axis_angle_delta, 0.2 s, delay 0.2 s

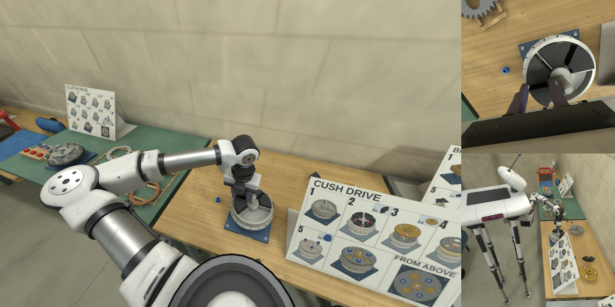R 558 -32 974, 1 0 -100, -31 -95 0, 40. Base. Camera 253 1 1467, 73 1 -68, 1 -100 0

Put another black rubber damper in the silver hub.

position: 0.0 0.0 -0.8; gripper: 2.6
base: 0.0 0.0 0.0
